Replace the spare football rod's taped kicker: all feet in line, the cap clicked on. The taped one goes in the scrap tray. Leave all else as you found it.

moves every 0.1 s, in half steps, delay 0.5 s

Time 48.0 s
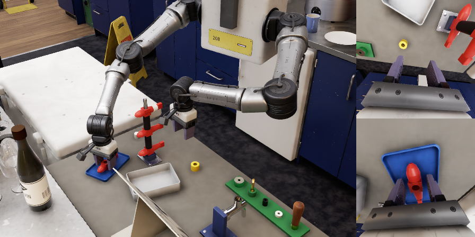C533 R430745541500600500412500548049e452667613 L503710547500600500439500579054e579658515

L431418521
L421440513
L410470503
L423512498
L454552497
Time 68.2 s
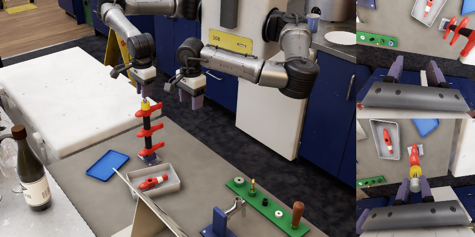C533 R470676555500600500440500580023e435620628 L511671530501600500439500580054e589637510

R500528500
R500524500
R500522500
R500520500
R500518500
R500516500
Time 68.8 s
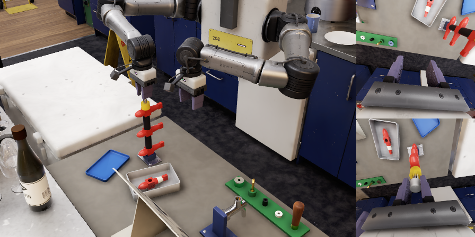C533 R470678555500600500439500580023e435621628 L511671530501600500439500580054e589638510

R500522500
R500526500
R500526500
hold
hold
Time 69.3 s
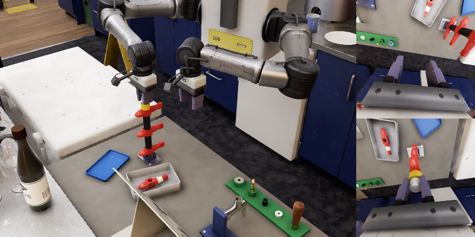C533 R470682555500600500439500579023e435624627 L511671530501600500439500580054e589637510

R500516500
R500508500
R500502500
R500498500
R500496500
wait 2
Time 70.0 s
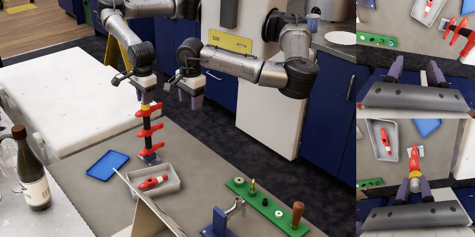C533 R470683555500600500439500579023e435624627 L511671530501600500439500580054e589638510

R500500500
hold
hold
hold
R500500500500500500523
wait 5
R500494500
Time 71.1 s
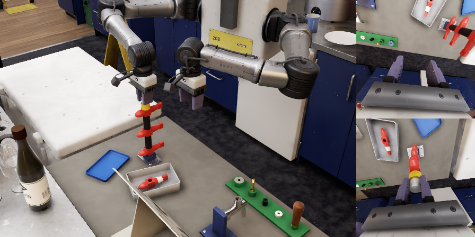C533 R470683555500600500439500579023e435624628 L511671530501600500439500580054e589637510

R500476500
R496456507
R488442528
R480446552
R471468575
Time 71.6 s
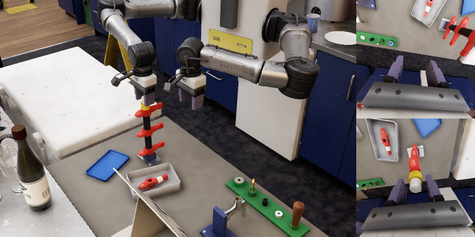C533 R470683555500600500439500579046e435624628 L511671530501600500439500580054e589638510

R464490591
R462498598
R462500598e471498600
R463500595
R466500588
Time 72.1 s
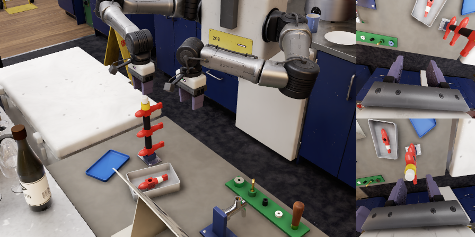C533 R468672560500600499439500579046e433619633 L511671530501600500439500580054e589638510

R469500577
R476500561
R484498543
R490498525
R495500512
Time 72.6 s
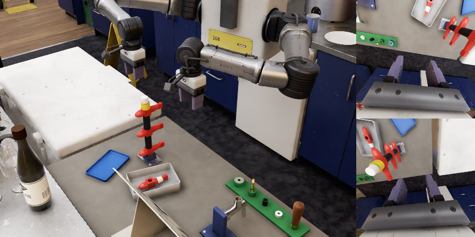C533 R458671584500600499439501579046e424618658 L511671530501600500439500580054e589638510

hold
hold
hold
hold
hold
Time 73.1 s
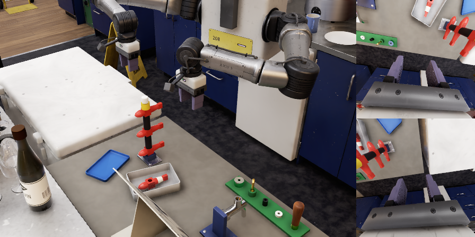C533 R452671598500600500439500579046e422621674 L511671530501600500439500580054e589638510

hold
hold
hold
hold
hold
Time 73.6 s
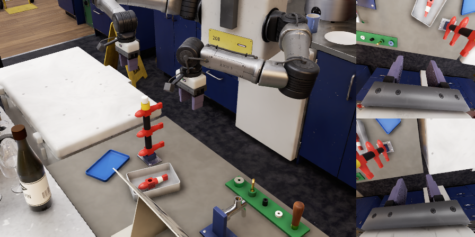C533 R452671598500600500439500579046e422621674 L511671530501600500439500580054e589638510

hold
hold
hold
hold
hold
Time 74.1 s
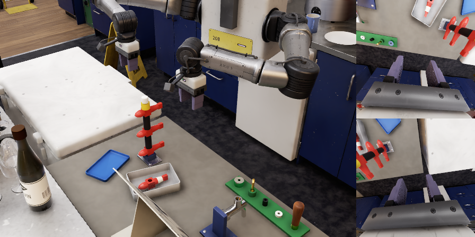C533 R452671598500600500439500579046e422621674 L511671530501600500439500580054e589638510

done
